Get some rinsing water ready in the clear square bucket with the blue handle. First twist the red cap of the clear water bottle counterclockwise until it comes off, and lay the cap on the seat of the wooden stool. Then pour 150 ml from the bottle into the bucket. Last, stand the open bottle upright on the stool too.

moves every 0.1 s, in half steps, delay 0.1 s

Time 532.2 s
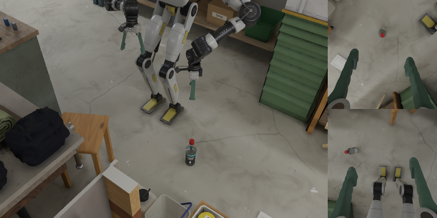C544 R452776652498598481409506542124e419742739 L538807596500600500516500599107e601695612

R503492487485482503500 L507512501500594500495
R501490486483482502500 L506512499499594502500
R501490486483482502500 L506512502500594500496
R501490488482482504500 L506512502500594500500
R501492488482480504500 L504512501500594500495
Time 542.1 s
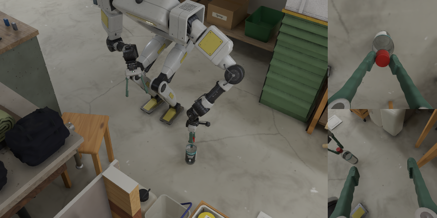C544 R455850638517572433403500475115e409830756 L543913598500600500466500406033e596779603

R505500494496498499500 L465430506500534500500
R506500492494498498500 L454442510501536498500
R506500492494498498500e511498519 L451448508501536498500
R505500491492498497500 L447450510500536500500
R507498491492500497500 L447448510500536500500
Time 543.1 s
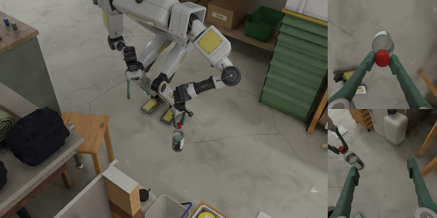C544 R458850633521563425404500473115e411830761 L519882602500600500416500446033e587778594

R509500489492498497500 L436450511500536500500e422502450
R506500492493498499500 L443456512500530500500e424494451
R505498494494498498500 L453462509501524498500e430480450
R505500494494500498497 L454466507501522498500e430468450
R503500492496500499500 L450464509500524500500e422462450
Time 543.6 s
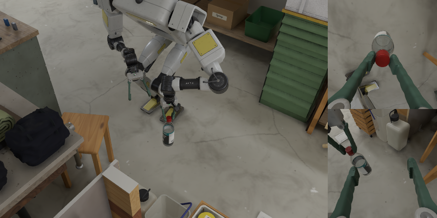C544 R460850631523558422404500472115e410830762 L504870605500600500404500472033e568778581

R504500495496498499500 L446462511500526500500e417458451
R502498494496498499500 L443458512500528500500e410456456
R505500494494500498500 L436452511501530498500e401450458
R505500494494500498500 L426448514500534500500e390440463
R504500495 L422444516500536500500e385426469
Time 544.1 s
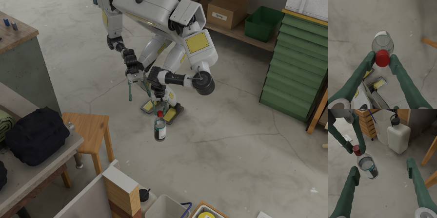C544 R461850629524554419404500471112e410829762 L489860608500600500400500497033e545767569

R502498494496498499500 L423446514500536500500e389414477
R504498495 L432452513503532500500e404416486
R502500497498500499500 L441458510502526501500e420422496
R502500497498500499500 L458468508500520500500e443440499
R502500497 L472476504500514500500e463460502
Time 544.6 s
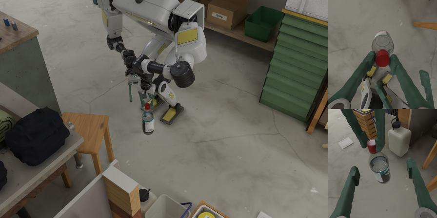C544 R462850627525551418404500471112e409829761 L471848611500600500404500527033e518747564

R501500498497500500500 L486488505e482480501
L494494501e494492501
Le500498500
hold
hold
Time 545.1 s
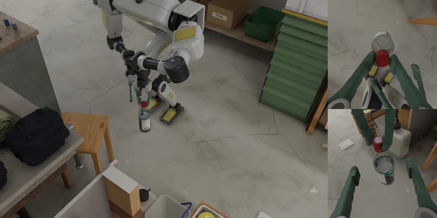C544 R462850627525549417404499471112e409830762 L467845612500600500406500533033e513741564

hold
hold
R502512491500500500497
R506524482500500500495
R510538470
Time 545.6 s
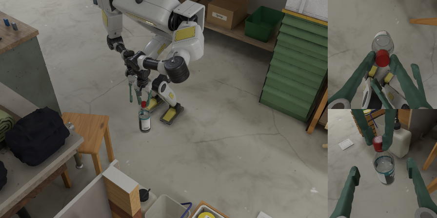C544 R462851626525550417404499471112e409830761 L467845612500600500406500533033e513742564

R512548461500500500497
R513554454
R514554453
R516546457
R512534461500500500494
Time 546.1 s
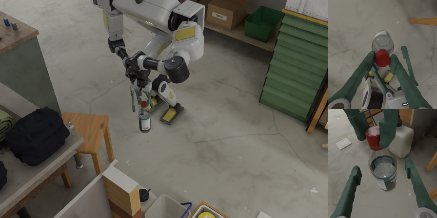C544 R465863616525549417404499471104e413831752 L467845612500600500406500533033e513742564

R509522469
R507514478
R504506488
hold
hold
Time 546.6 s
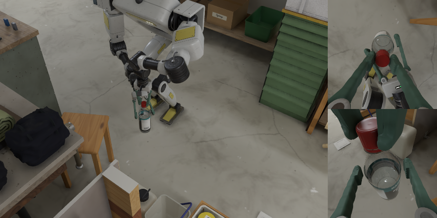C544 R468869608525549417404499471098e416831745 L467845612500600500406500533033e513742564

R499500502500500500466
hold
hold
hold
hold
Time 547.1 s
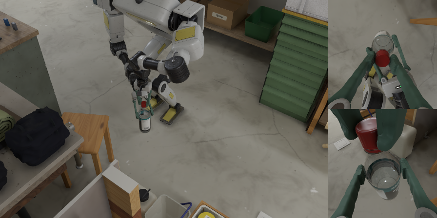C544 R468869608525549417404499471075e416831745 L467845612500600500406500533033e513742564

hold
hold
hold
R502500501500500500492 L498498499499482502500e492476501
L498498499499458502500e483456502
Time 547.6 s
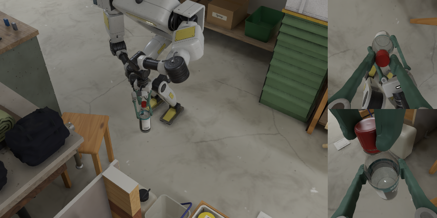C544 R468869609525549417404500471071e416831745 L467845612501600500405501532033e513742564

R500498500500500500500 L498496499500432500500e486460502
L500496500500412500500
L500496500499402502500e504498498
L500498500499400502500
L500498500500400500500e507504498
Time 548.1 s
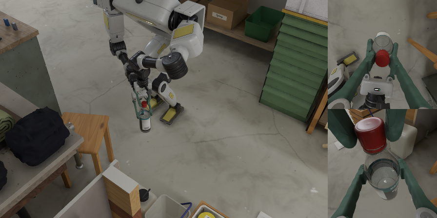C544 R468869609526550417405500470071e416831744 L467845612500600500407500463033e510736565

L500498500500402500500
L500496500499402502500e507504498
L500496500499400502500
L500498500499400502500e503504500
L500498500500400500500
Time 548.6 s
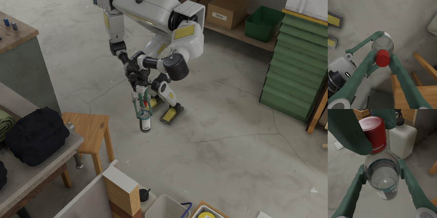C544 R468869609526549417405499470071e416831745 L467845612500600500473500404033e512738564

L500498500500400500500
L502496501500400500500e502502501
L502496501498400499500
L500496503498400499500
L500498503500400500500e499506502
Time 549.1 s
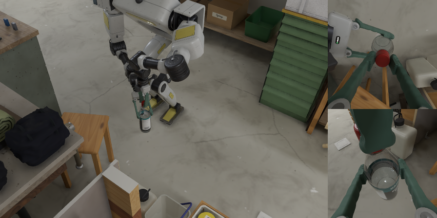C544 R468869609526549417405500470071e416831745 L467844612500600500560500420033e513739564

L502498501500402500500
L502496501500404500500e499500502
L500496503500404500500e489480501
L499496502501404498500e485476503
L499496502501406498500
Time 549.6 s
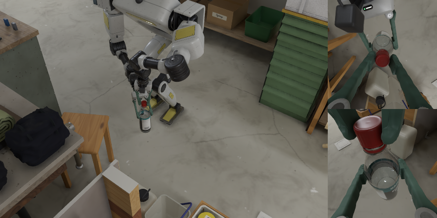C544 R468869609526549417405500470071e416831745 L467844612499600500600501497033e513739564

L500496503500406500500e497500500
L500496503500404500500
L500496503501404498500
L499496502501406498500e500502500
L499496502500406500500
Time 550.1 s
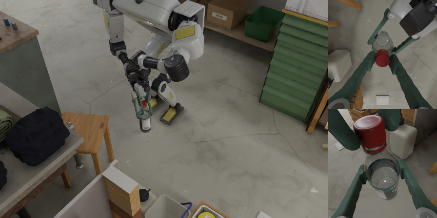C544 R468869609526549417405500470071e416831745 L467844612500600500567501575033e513739564

L499494502502404501500e502500501
L499496502502404501500
L499496502503404500500e494480501
L502498501501408498500e492478501
L500498500500426500500
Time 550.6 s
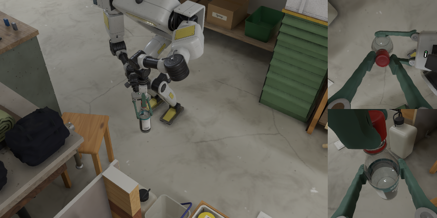C544 R468870609526550417405500470071e416831745 L467844612500600500486500599033e512738564

L500500500500450500500e500498500
L500496500500474500500e497488500
L500490500500490500500e493480502
Le497484500
hold
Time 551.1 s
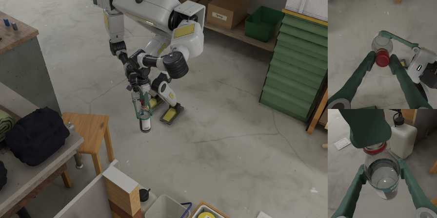C544 R468869609526550417405500470071e416831744 L467842612500600500455500589033e511735565

hold
hold
R500498500 Le508524499
Le517542498
L499500502e516548499
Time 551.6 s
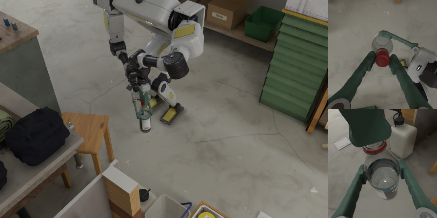C544 R468869609526550417405500470071e416831744 L467842612500600500455500589033e512736564

Le513544500
L499500502e513544503
L500490500e510518500
L500472500e501482498
L484464498500502500500e488468499
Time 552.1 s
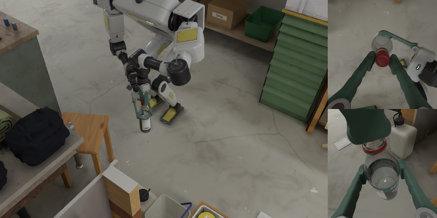C544 R468870608526549417405500470071e416830744 L467841612500600500455500589033e515746564

L458470493500506500500e470474502
L431488485500508500500e453488509
L411506481500512500500e438500515
L399518480500512500500e430506522
L398524479499512502500e428510525
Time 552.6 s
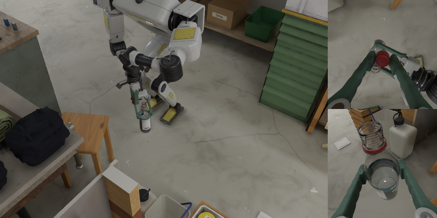C544 R468870608526550417405500470071e416831744 L451837609501600500462500592033e506741566

L396522478498514503500e428506528
L396522478499514502500
L396522478499512502500
L398526479499512502500
L399532477498512503500
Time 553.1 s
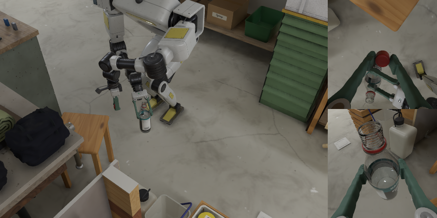C544 R468869608526550417405500470071e416831744 L423843603501600501472500596033e486743574

L402540480498510503500
L411550481
L422558483e429526562
L438556485
L455546490498502503500
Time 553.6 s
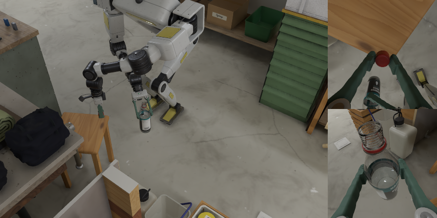C544 R468870608526550417405500470071e416831744 L400855598501600501478500598033e467748589

L475538493e480536530
L491530495e491534518
L500526500500500500523e497524510
hold
hold
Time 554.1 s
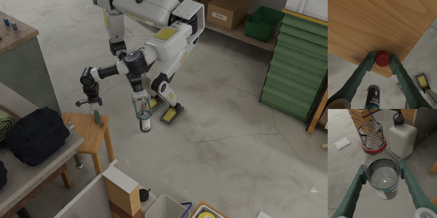C544 R468870608526550417405500470071e416830744 L395864597500600500479500598038e461756597

hold
hold
hold
hold
hold
